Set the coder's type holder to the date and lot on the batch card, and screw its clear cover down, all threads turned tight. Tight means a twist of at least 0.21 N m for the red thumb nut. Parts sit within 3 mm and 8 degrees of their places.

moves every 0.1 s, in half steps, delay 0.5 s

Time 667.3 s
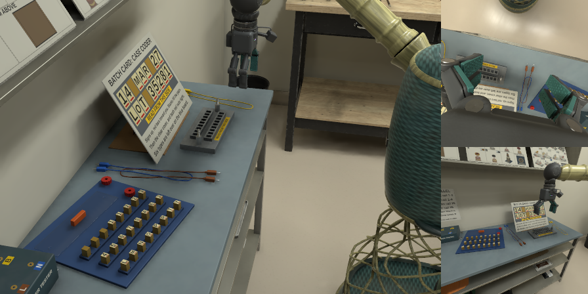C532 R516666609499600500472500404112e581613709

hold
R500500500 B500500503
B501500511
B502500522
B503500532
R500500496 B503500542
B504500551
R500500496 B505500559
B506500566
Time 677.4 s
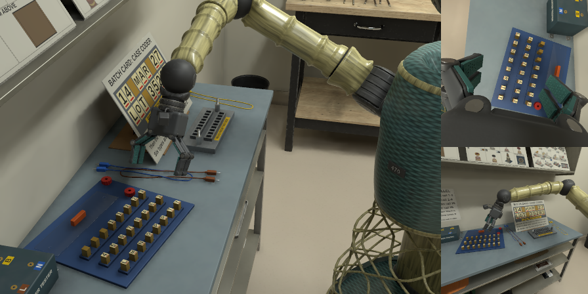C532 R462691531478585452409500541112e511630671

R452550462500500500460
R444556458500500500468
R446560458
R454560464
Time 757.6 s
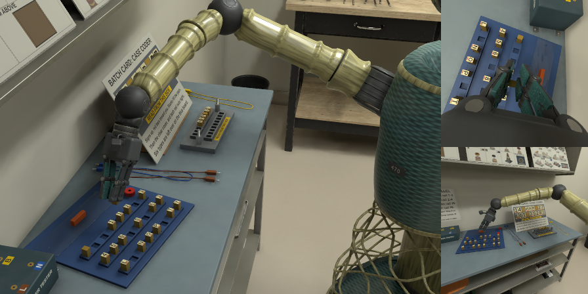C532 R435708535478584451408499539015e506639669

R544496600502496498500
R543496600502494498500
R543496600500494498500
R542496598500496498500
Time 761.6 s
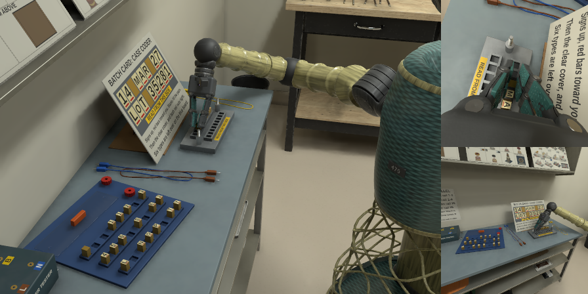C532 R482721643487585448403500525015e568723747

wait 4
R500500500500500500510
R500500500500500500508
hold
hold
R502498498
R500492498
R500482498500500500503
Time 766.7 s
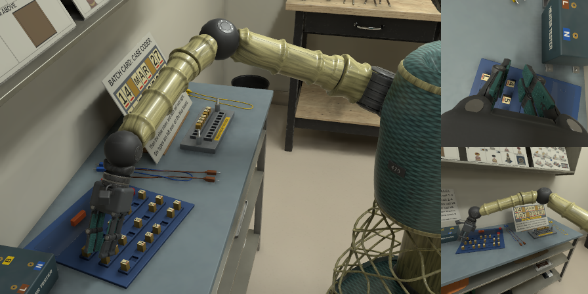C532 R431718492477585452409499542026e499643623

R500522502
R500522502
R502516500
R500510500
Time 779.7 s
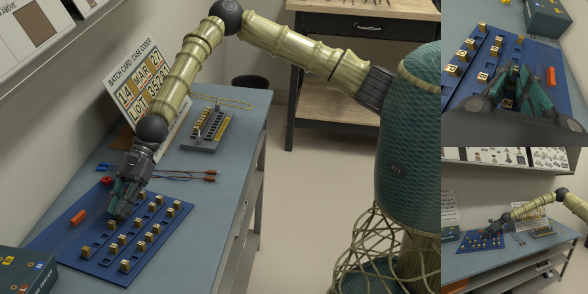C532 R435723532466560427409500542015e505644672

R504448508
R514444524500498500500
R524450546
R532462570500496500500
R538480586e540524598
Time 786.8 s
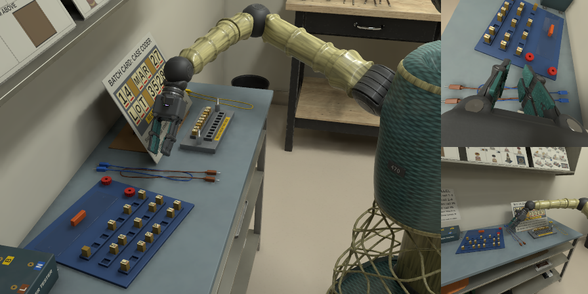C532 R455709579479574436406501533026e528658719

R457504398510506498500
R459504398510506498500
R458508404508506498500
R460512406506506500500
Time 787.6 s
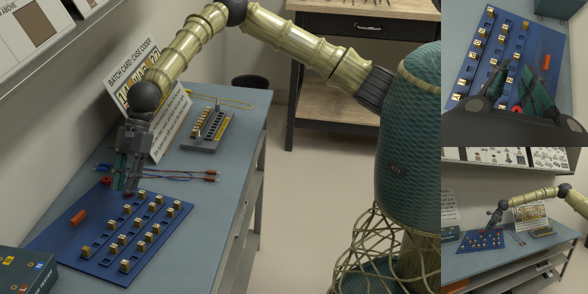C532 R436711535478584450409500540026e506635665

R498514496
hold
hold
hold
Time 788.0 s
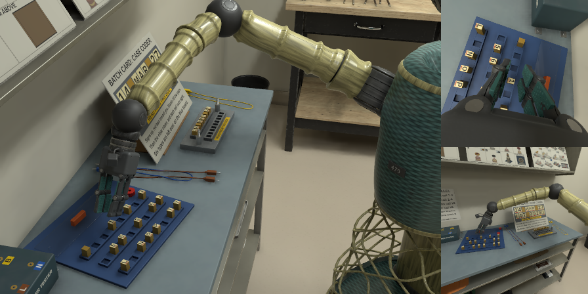C532 R430716522477585452409499542026e502638650

hold
R502508502
R502518504500500498500
R500524504
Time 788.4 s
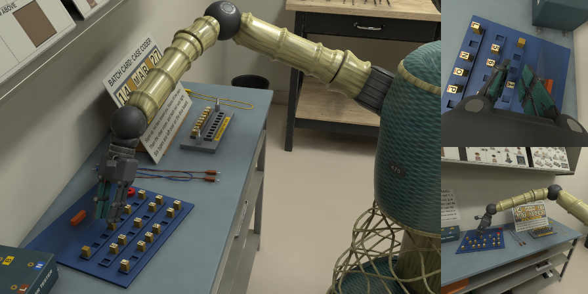C532 R430718522477584452409499542026e501638649

R500524502
R500516500
R502508500
R502504500
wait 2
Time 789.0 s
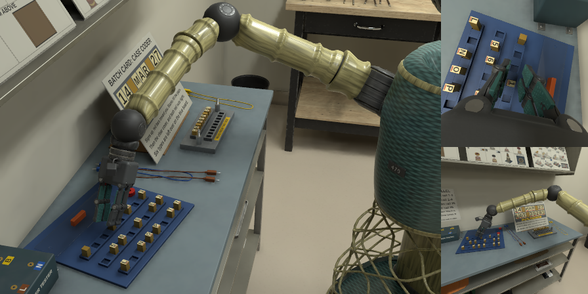C532 R430722523478585452409500542026e500641650

R500498500500500500483
hold
hold
R502500498
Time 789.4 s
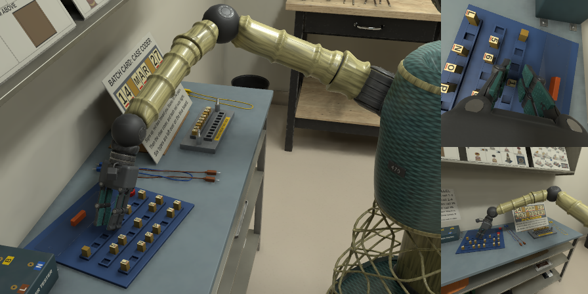C532 R430724523478585452409500542026e500641650

hold
R502500498500500500493
R500496500
R500486500
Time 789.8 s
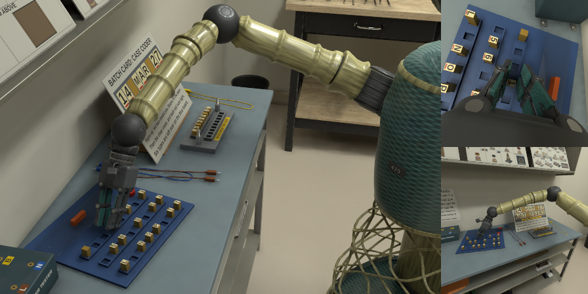C532 R430724523478585452409500542015e500641650

R502470500
R504452504
R508440516
R518440534
R528452556500498500500
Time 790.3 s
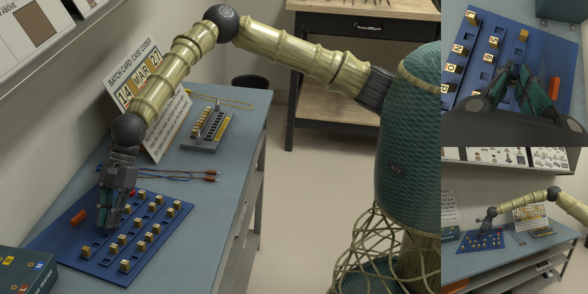C532 R430723523478585452409500542015e500641650

R536472576e526482580
R542488590502498498500
R546494596502496498500
R548498600
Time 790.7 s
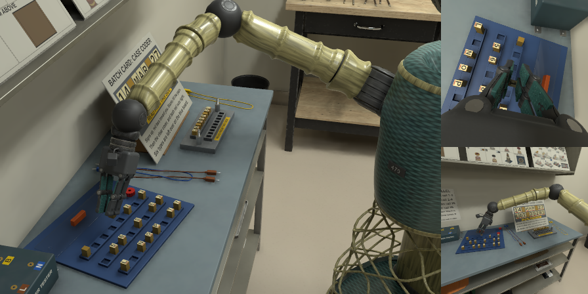C532 R432712527477584452409500542015e503636655

R547498600500494500500
R547496598
R547496598502496498500
R547498600502496498500
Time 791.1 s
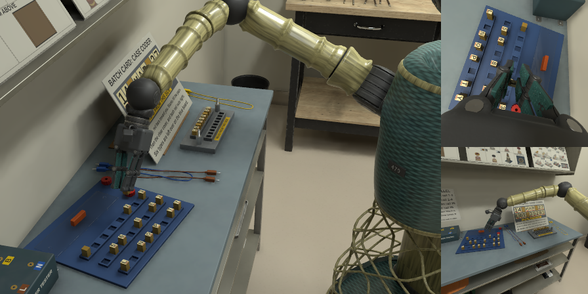C532 R441708545478585451408500540015e510634676

R545496598502496498500
R547498598502496498500
R548498598502494498500
R548498600
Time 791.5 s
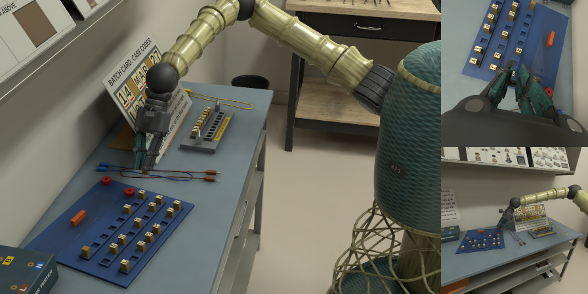C532 R451707567479584450407499537015e519641700

R548498600502496498500
R548496598502496498500
R548496598502494500500
R548498598e560636548
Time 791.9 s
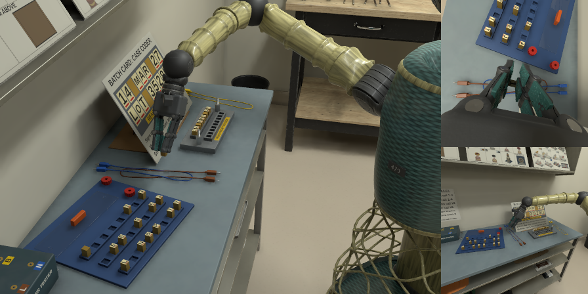C532 R462707589481584450406500534015e531656722

R548500598500496498500e566622540
R545498598502496498500
R547496598502496498500
R547496598502496498500
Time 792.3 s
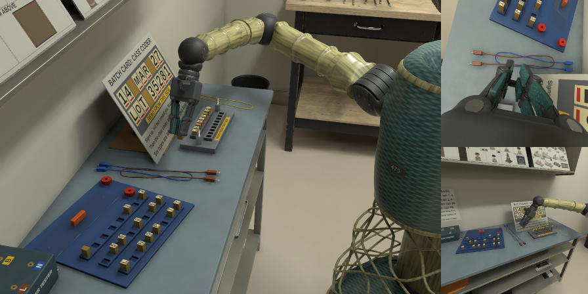C532 R472706610483584449405499531015e545684739

R547498598502494498500
R548500598
R548502598502496498500
R544510592
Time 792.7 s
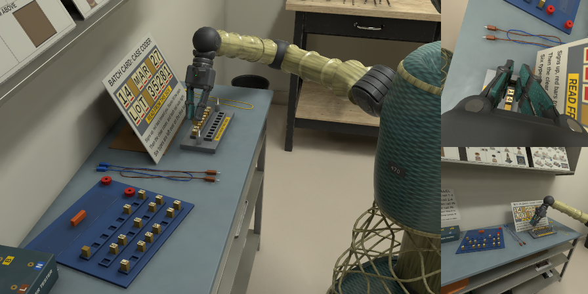C532 R483706632484584448404500529015e559710746

R540522582
R530536562e558544500
R520546540e560518510
R510542520e550496516
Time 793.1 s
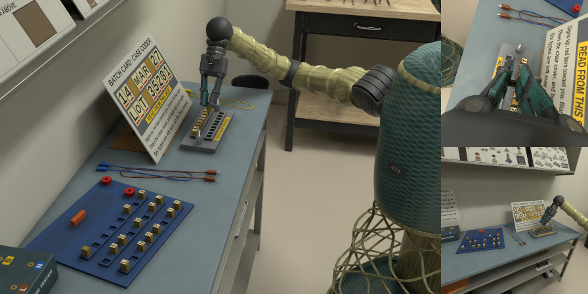C532 R493706654486584448403500526015e573729747

R504530506e534490514
R500516500e518490508
hold
hold
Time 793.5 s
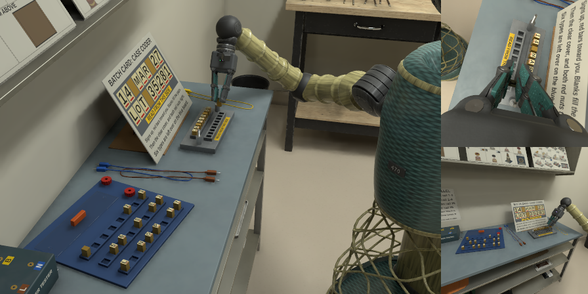C532 R500713668487584448403500525015e587739748

hold
hold
R502498498
hold
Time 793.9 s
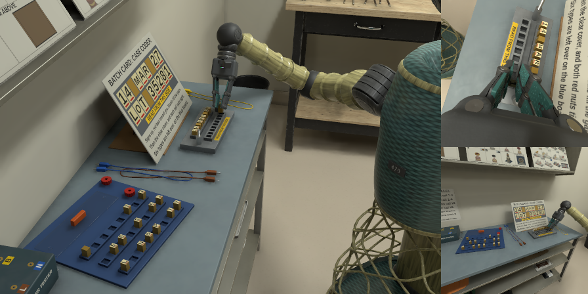C532 R500718669487585448403500525015e591738750

hold
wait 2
R502500498
R504504498
R502508498
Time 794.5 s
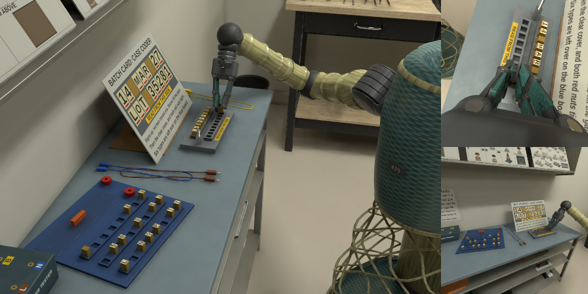C532 R500718669487585448403500525015e591738750

R500510498
R500510500
R502510500
R502510500
R500508500
R500504498500498500500
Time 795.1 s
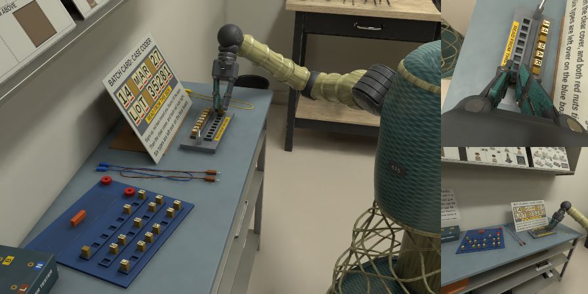C532 R501719669487585448403500525015e592738750

hold
hold
R500500500
hold
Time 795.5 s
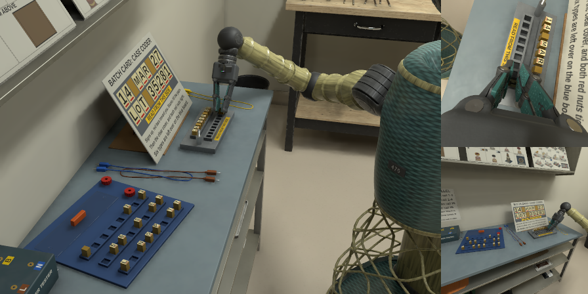C532 R501721669487584448403500525015e594739749

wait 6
R500500500500500500510
R500500500500500500508
hold
R500500498
hold
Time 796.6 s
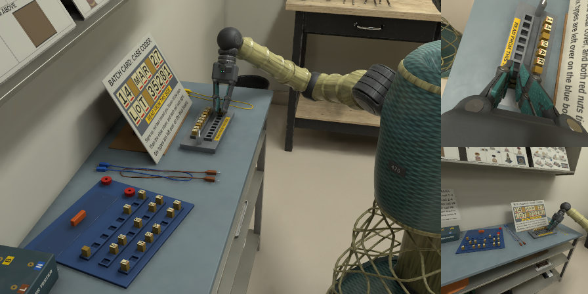C532 R501721669487584448403500524015e594739749

R500492498
R500482498
R500462494
R498446486500500502503
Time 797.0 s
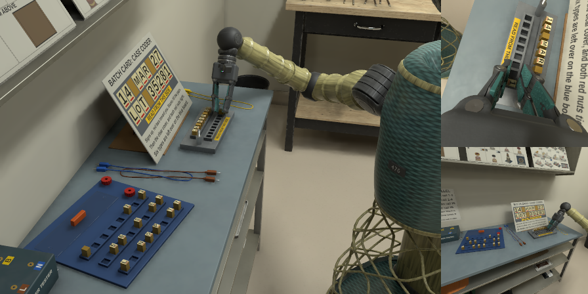C532 R501721669487584448403500524023e593739749

R488452466
R480468444
R472484422500502498500
R466494408
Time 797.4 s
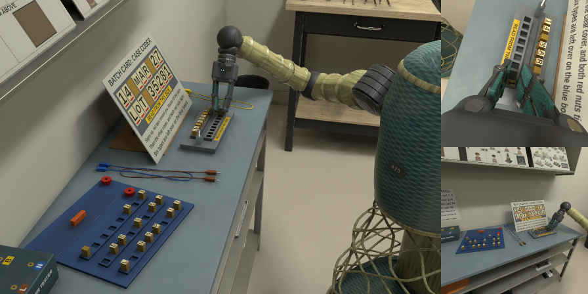C532 R500719669487584448403500524023e591737750

R465500400500504500500
R465500400500506502500
R464500400
R463502398498504502500
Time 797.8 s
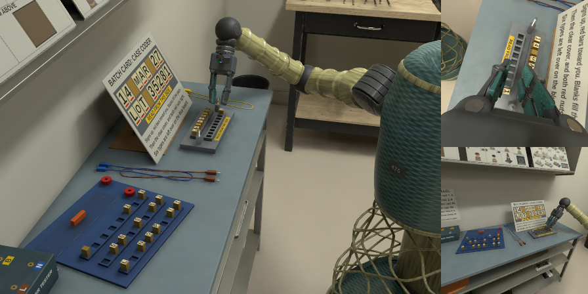C532 R497710660487585448403500525026e580728750

R462502398498506502500
R464500400498506502500
R464500400498504502500
R463500398498504502500
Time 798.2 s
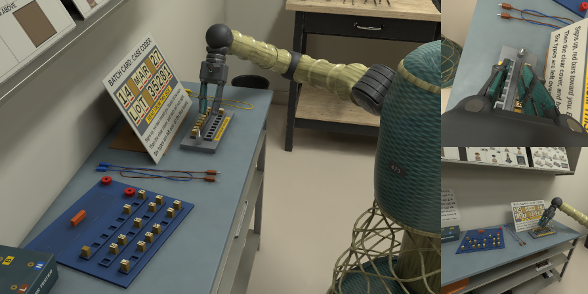C532 R489709638486585449404500527026e565711748

R463500398498506500500
R465502400
R464500400500504502500
R465502398500506502500
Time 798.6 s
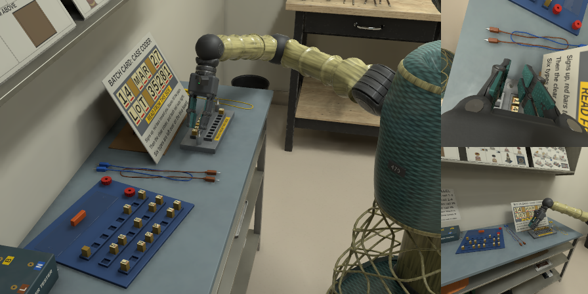C532 R481710616484585450405500531026e549690742

R463500398
R462500400498504502500
R464502400498506502500
R465500398
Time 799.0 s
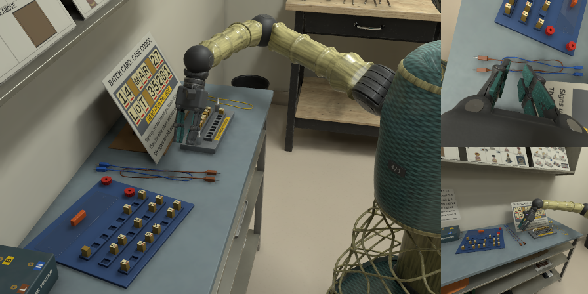C532 R472710594483585450406500533026e533668727

R465500398498504502500
R462500398498506502500
R463502398
R465502398500504502500
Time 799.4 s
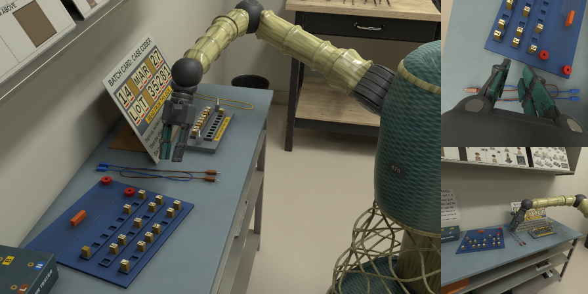C532 R464710572481585451407500537026e520652707

R466508404
R468514412498502502500
R474522430
R480528450
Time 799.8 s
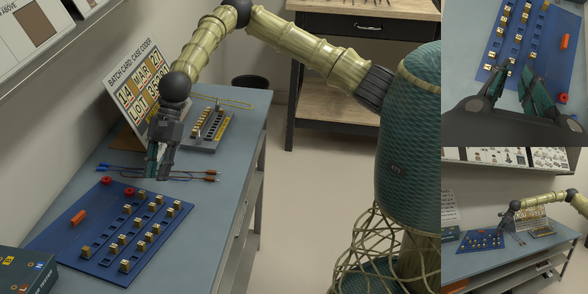C532 R456711550479585452408500540026e510643685

R490526472
R496520490
R500512498
R500504500
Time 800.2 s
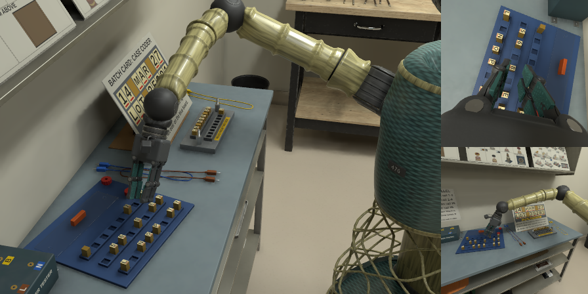C532 R448713530478585452409499541026e504640665

hold
hold
hold
R502508500
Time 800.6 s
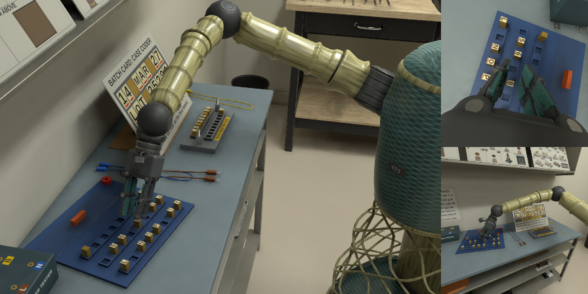C532 R446718525477585452409499542026e502642660

R502518502
R502522502500500498500
R502520500
R502514498
R502508498
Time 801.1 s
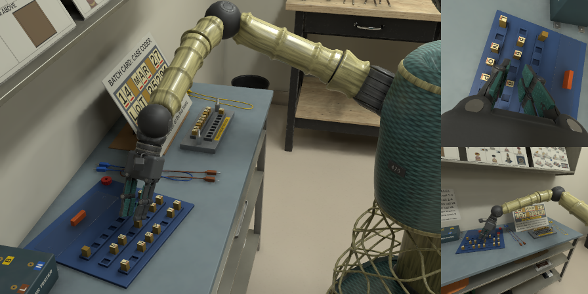C532 R446719525477585452409499542026e502642660

R500504500
hold
hold
R502498498500500500483
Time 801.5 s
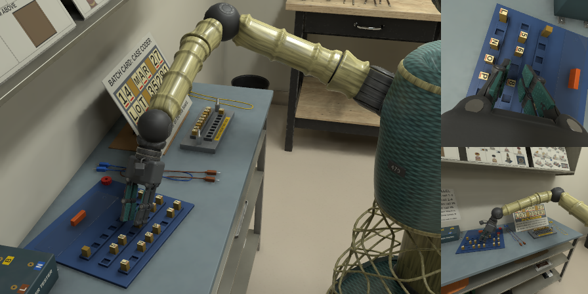C532 R446723525478585452409500542026e501644660

hold
hold
hold
R500494500
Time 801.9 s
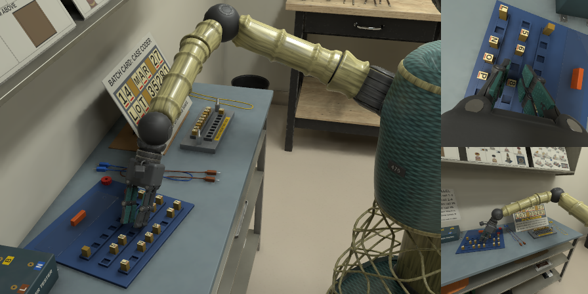C532 R446724525478585452409500542026e501644660

R500486500500500500493
R502472502
R504454504
R508442514
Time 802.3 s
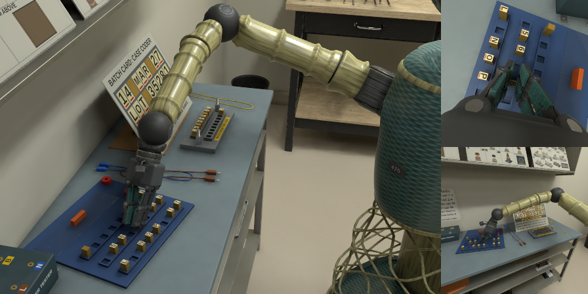C532 R446724525478585452409500542015e501644660

R514440532
R522452558
R528472580500498500500
R534486594500496500500
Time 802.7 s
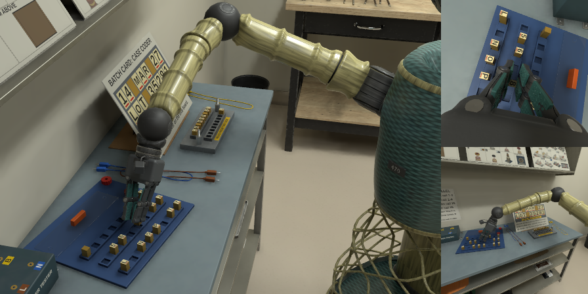C532 R446718525478585452409500542015e502642662

R538494598
R540496600502496498500
R539496602502494498500
R537498602
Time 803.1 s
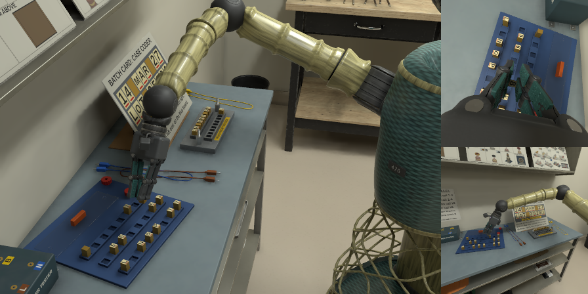C532 R451708537478584451409500541015e507640675

R537498604502496500500
R539496602502494500500
R539498602502494498500
R539498604502496498500
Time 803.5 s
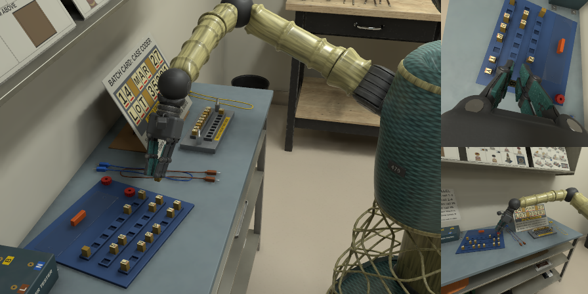C532 R460707559479584451408500538015e516646698

R537498602502496498500
R539496602502496498500
R539496602500494498500
R539498602
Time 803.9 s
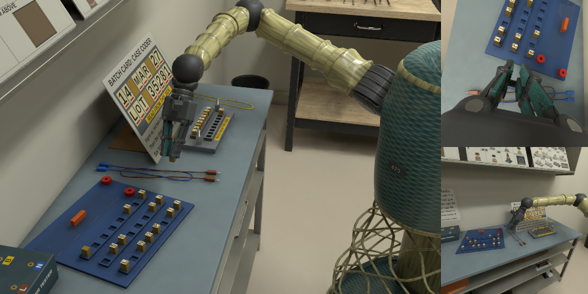C532 R468707582481584450406499535015e528659720

R537498602502496500500
R537498600502494500500e568600538
R539496602502494498500
R539496602
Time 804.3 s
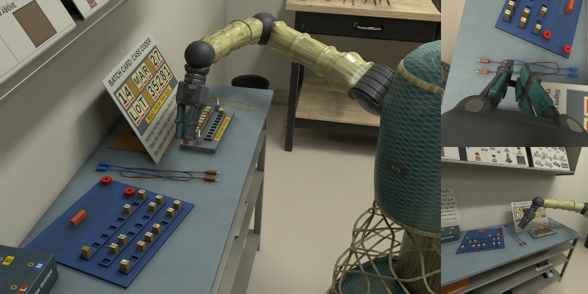C532 R477706604483584449405500532015e542680737

R539496602502496498500
R539500602502494498500
R537504602
R536512594502498500500
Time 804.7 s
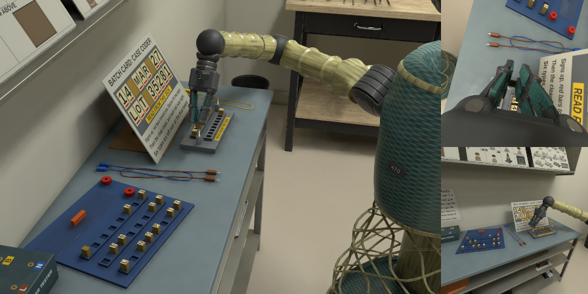C532 R485705627484584448404500529015e558704746

R532524582502498498500
R524534562502498498500
R514544538
R508542520
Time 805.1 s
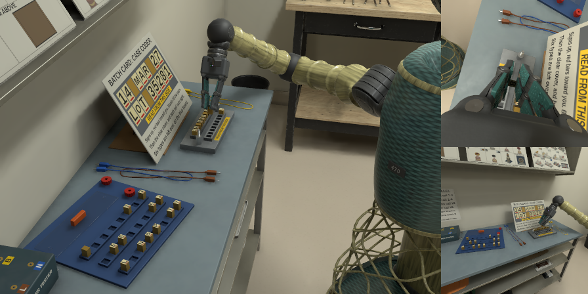C532 R494705649486584448403500526015e573724749

R502530506
R500516500
R502506500
hold
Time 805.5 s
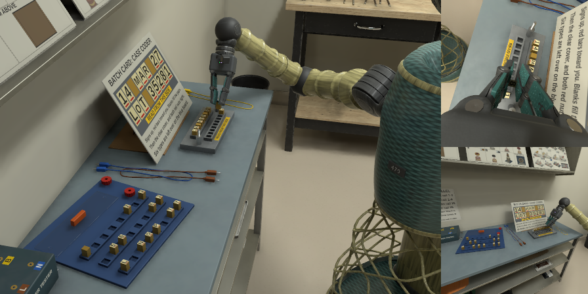C532 R499713663487584448403500525015e585736749

hold
hold
hold
R500500498
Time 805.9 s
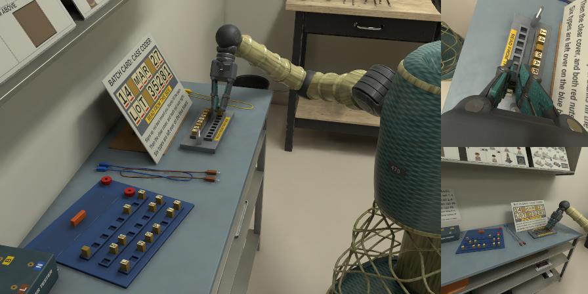C532 R499717664487585448403500525015e588738749

hold
R500504498500500502500
R500508498
R500510498
R502510500
R502510500
R500510498
